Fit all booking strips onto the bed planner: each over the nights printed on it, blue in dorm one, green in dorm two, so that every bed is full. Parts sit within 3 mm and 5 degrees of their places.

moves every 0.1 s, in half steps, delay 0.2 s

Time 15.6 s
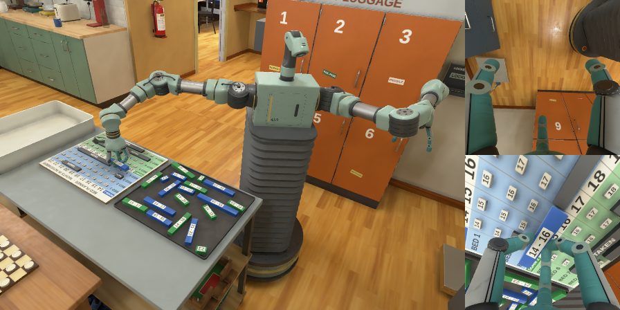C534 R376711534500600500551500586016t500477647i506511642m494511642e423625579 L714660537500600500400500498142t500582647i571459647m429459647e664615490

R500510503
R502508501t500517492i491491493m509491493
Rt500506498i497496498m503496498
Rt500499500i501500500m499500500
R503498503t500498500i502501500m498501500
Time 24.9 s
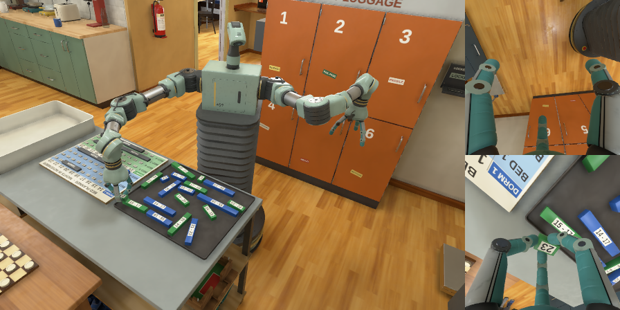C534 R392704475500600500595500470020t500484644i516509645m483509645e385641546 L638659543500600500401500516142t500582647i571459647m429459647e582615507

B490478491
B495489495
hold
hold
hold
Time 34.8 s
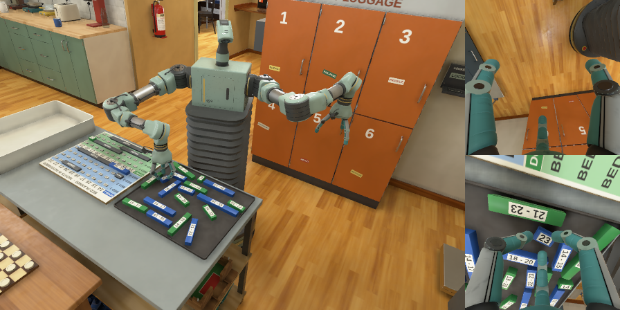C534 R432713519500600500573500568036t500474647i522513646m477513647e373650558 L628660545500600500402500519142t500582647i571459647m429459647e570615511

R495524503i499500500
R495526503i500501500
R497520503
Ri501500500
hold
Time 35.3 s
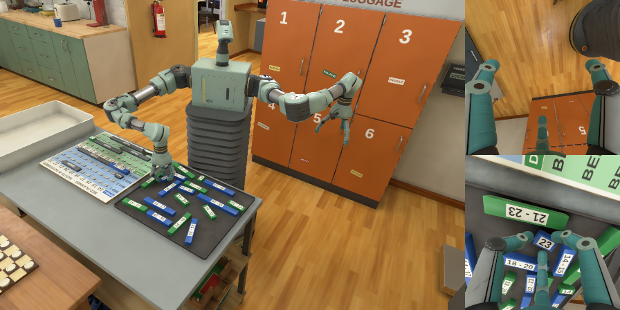C534 R431717519500600500573500568034t500475647i521513646m478513647e373653559 L628660545500600500402500519142t500582647i571459647m429459647e570615511

hold
R499498502t500508500i493496500m507496500
R499500502t500512500i490494500m510494500
Ri490494500
Rt500504497i493496496m507496496
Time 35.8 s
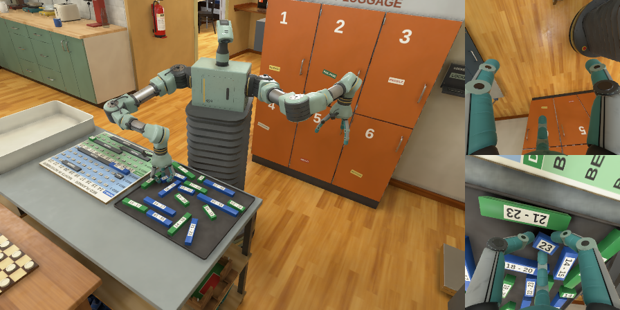C534 R431718519500600500573500568025t500480647i519511647m482510647e374653559 L628660545500600500402500519142t500582647i571459647m429459647e570615511

Rt500511492i482490487m519490487
Rt500517489i475487482m525486482
Rt500518490i474487483m526487483
Rt500518490i474488483m526487482
Ri473488483
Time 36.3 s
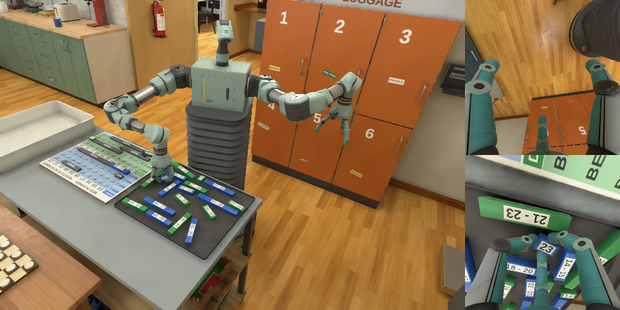C534 R431719519500600500573500568020t500483645i517508645m483508646e374653559 L628660545500600500402500519142t500582647i571459647m429459647e570615511

Rm527487482
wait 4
R497498503
hold
R497498503
Rt500517491i472488482m527488482
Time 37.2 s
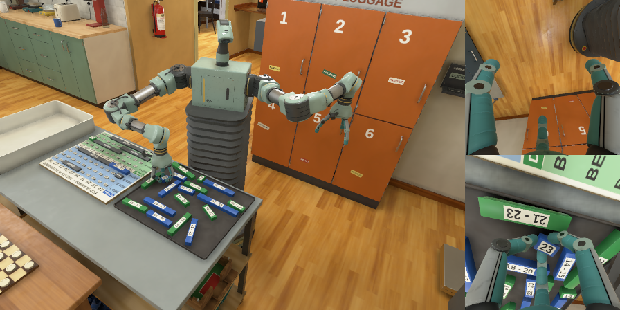C534 R431719519500600500573500568020t500484645i517508645m484508645e373653559 L628660545500600500402500519142t500582647i571459647m429459647e570615511

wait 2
R499490502
R499482502
R499468502
R496458505
R486450507500496500500i472489482m528489482
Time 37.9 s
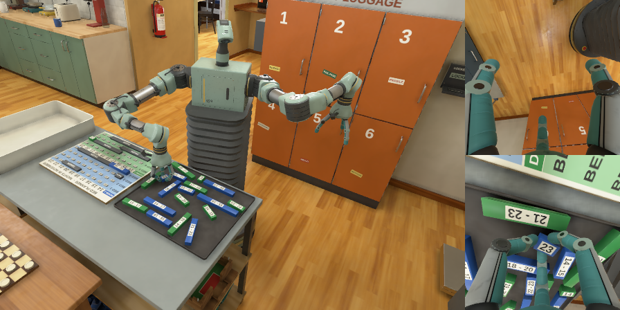C534 R431716519500600500573500568020t500484645i517509645m484508645e373652559 L628660545500600500402500519142t500582647i571459647m429459647e570615511

R471450515500488500500
R444456526500476500500
R416466539500464500500
R390480551500454500500
R374490558500448500500
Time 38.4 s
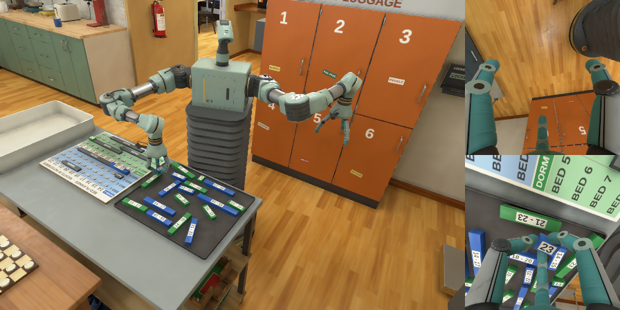C534 R422706523500600500563500577020t500484645i517509645m484509645e366644566 L628660545500600500402500519142t500582647i571459647m429459647e570615511

R366496561500444500500
R366496561500444500500t500516492i471490482
R366498561500442500500
R367498560500442500500
R366498561500442500500
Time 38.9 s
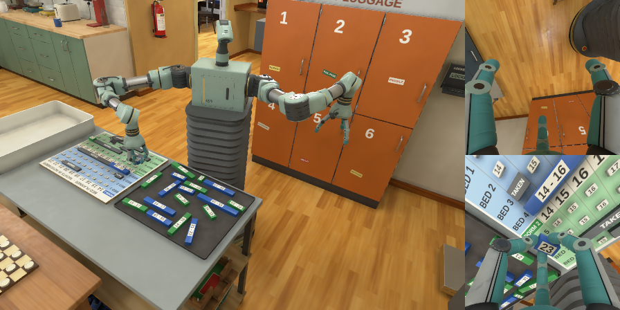C534 R392705536501600500525500597020t500484645i517509645m483509646e351637593 L628660545500600500402500519142t500582647i571459647m429459647e570615511

R366498561499442502500
R366498561499442502500t500515492i471489481m529488481
R368498561500442503500
R368496561502442501500
R368498561502442501500
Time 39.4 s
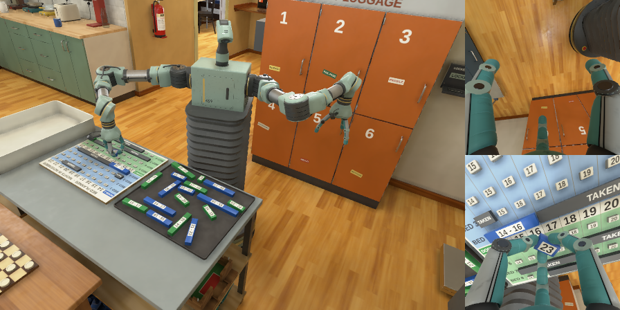C534 R360705550501600500480501598020t500484645i517509645m483509646e347632618 L628660545500600500402500519142t500582647i571459647m429459647e570615511

R367498560500442500500
R367498560499440502500
R368498561499440502500
R371500561499442502500
R381506556502446501500
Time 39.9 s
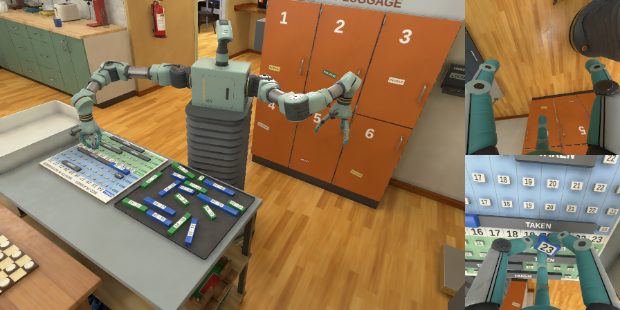C534 R329705564501600500438501579020t500484645i517509645m483509646e348631630 L628660545500600500402500519142t500582647i571459647m429459647e570615511

R394510549502454501500t500514492m530489480
R422514536500464503500
R451514524499476502500
R477510512
hold
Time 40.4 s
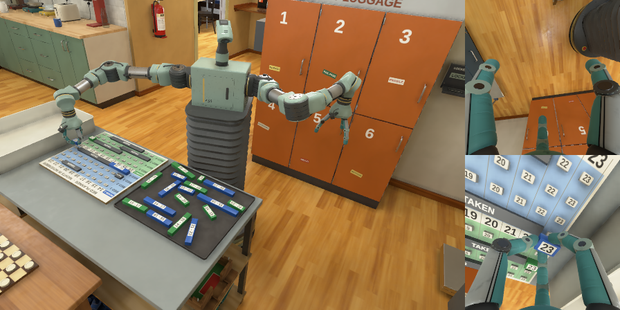C534 R307708574501600500416501554020t500484644i517509645m484509646e348631629 L627660545500600500402500519142t500582647i571459647m429459647e569615511

Rt500513493i470489480
hold
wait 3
R504496501
hold
R504496501
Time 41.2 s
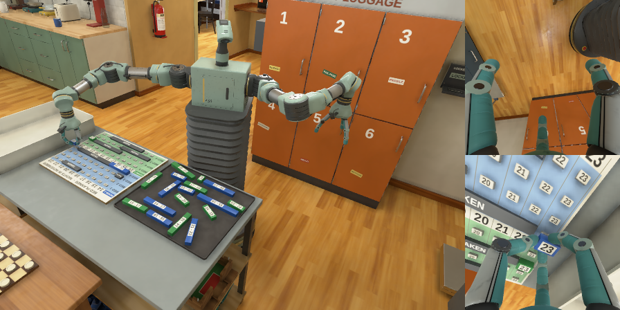C534 R306709574500600500415500553020t500484644i517509645m484509646e348632628 L628660545500600500402500519142t500582647i571459647m429459647e570615511

hold
Rt500512494i470490480m530489480
hold
hold
R504500498500498500500
R508506497
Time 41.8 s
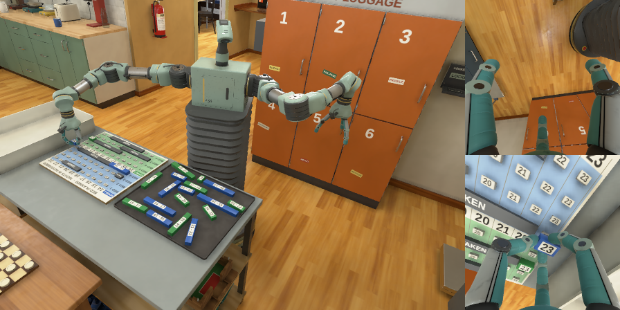C534 R306709574500600500415500553020t500484644i517509645m484509646e348632628 L628660545500600500402500519142t500582647i571459647m429459647e570615511

R508512497
R506516500
R502514501
R502508501
R502502501
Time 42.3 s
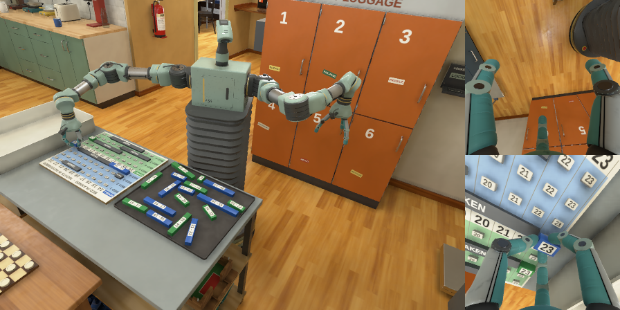C534 R307712573500600500414500552020t500484644i517509645m484509646e348632627 L628660545500600500402500519142t500582647i571459647m429459647e570615511

R502500501t500509496i476492487m523490487
R502500501t500503499i491497497m509497497
Rt500499500i501500500m500501500
Rt500498500i502501500m499501500
Rt500497499i502502499m498502499
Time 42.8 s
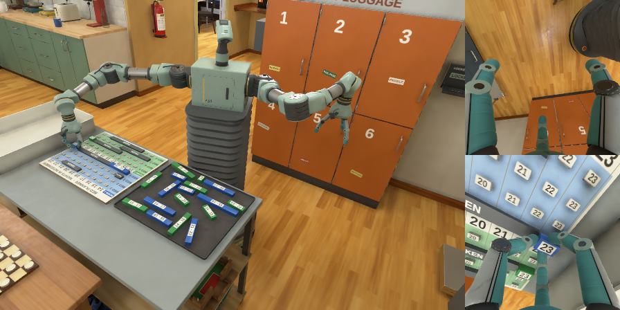C534 R307714574501600500414500552022t500483645i518510646m483509646e348632627 L628660545500600500402500519142t500582647i571459647m429459647e570615511

Rt500497499i502502499m498502499
hold
hold
Rt500498501i501500501m498501501
Rt500496502i501501501
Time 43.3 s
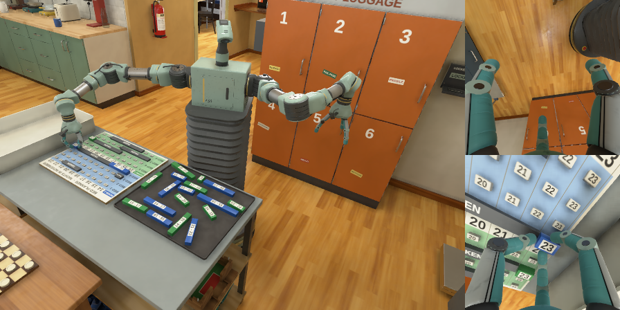C534 R307714574500600500414500552029t500479644i521512645m480512646e348632627 L628660545500600500402500519142t500582647i571459647m429459647e570615511

R503492503t500496502m498501501
R503486503t500497501
R502476501
R503470500t500495500i504502500m496502500
R512470492500504500500t500494500i505503500m495503500
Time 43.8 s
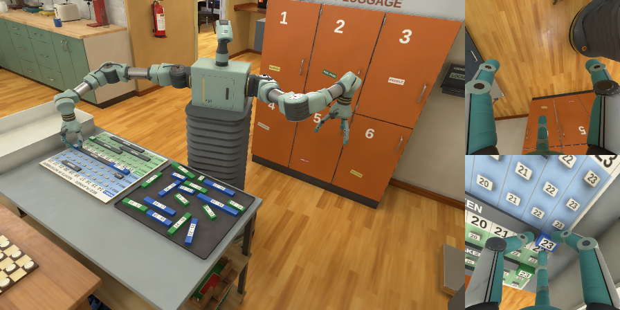C534 R307712574500600500414500552034t500475646i522513646m478513647e348632627 L628660545500600500402500519142t500582647i571459647m429459647e570615511

R525474480500510500500
R549480458500520500500
R570486437500528500500
R593490416500536500500
R606494404500542500500e496504444
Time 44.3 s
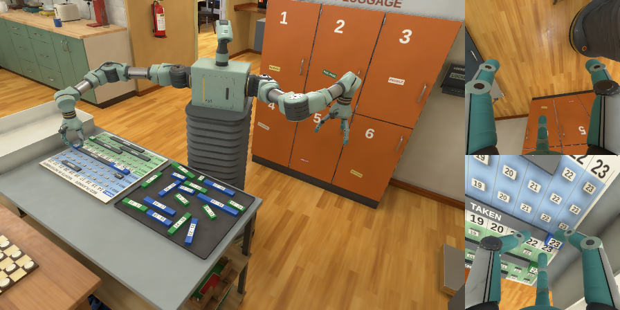C534 R314707567500600500421500561046t500469646i527515646m473516647e348632627 L628660545500600500402500519142t500582647i571459647m429459647e569615511

R614496398500546500500e496502431
R616496396500548500500
R614496398500548500500
R613496399500546500500
R614498398500546500500
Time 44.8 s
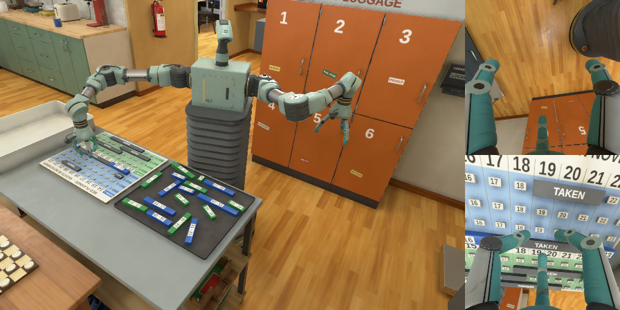C534 R339707543500600500447500585046t500469646i527516646m473516647e348633612 L628660545500600500402500519142t500582647i571459647m429459647e569615511

R614498398500546500500
R614498398500548500500
R614496398499548502500
R614496398499548502500
R614496398498546499500
